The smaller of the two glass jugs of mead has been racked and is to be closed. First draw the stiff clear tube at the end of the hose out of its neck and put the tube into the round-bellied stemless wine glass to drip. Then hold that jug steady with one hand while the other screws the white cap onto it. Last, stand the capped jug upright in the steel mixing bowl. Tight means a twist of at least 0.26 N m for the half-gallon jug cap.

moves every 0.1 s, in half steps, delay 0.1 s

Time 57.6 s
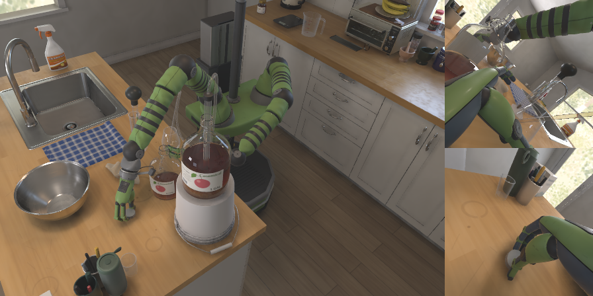C543 R419771445500600500463500407038t515514646i523567644m506567644e467669543 L465752527429511570570516569118t515545630i524371632m506372632e578728579

R508378514500480500500 L496478501461504483500t500496502i499505502m500503501
R512370519500466500500 L494480502456504481500t500498501i500501500m500500501
R513370523500456500500 L494478502453504480500t500496503i500504502m500503502
R514370525500452500500 L494478502451504480500t500494504i500505502m500503501
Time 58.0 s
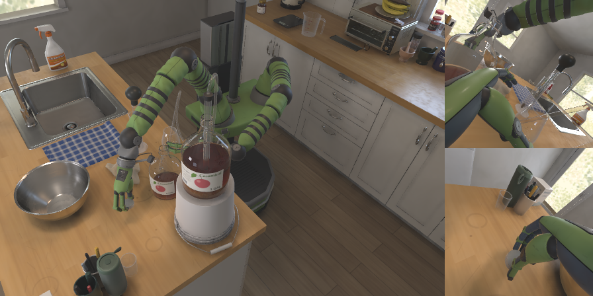C543 R420755446500600500472500404038t515514646i523567644m506567644e467664550 L465750527432530567573523564118t515539634i523378636m506377636e575722580

R517370526500450500500 L493476505451504480500t500491505i499508503m500505501
R517370526499448498500 L493478505451504480500t500492504
R517374526499448498500 L493478505451504480500t500504498i500495499m500498500
R517380528499448498500 L493478505451504480500t500509495i501493499m500497500
